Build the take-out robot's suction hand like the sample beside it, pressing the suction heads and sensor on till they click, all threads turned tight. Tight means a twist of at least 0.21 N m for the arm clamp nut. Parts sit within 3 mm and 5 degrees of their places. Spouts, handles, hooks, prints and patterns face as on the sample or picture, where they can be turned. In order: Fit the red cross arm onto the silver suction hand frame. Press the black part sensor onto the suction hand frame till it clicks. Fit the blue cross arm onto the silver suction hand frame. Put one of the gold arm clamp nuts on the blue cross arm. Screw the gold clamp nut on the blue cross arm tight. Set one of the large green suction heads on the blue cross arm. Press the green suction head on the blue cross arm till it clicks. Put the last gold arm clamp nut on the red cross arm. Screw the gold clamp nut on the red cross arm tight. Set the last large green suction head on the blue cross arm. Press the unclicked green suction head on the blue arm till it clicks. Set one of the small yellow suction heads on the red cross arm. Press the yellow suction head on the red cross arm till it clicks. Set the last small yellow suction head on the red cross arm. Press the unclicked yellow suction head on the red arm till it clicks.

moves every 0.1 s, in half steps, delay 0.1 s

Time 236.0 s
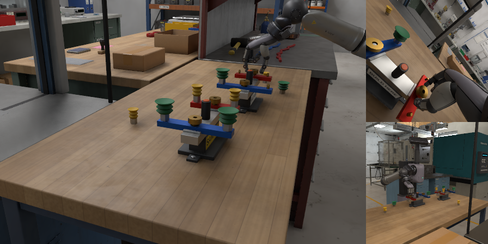C521 R558552512500600500409500542020t513517604i512563606m505536562r492534555e647533485

Rt500505500i501493500
R500500498500504500500
R500500498500510500500i500493500
R502500498500524500500t500504500i500498499
R501500496500560498500t500502499i500494498e491496506
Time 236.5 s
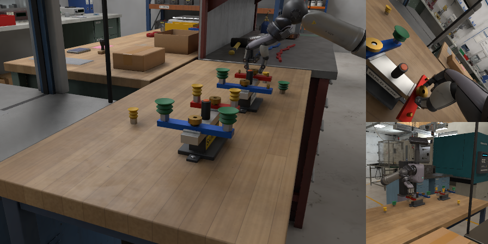C521 R558552512500600500412500547014t513521605i513559606m506536562r492534555e647533485

R499500496500598498500t501510497i502486496m500500499r500500498
R497498496500626500500t501513496i502482495m500500497
R500496498502640500500t501513496i502481495r500500497
R500496498502646502500t502515496i503480494m500500497
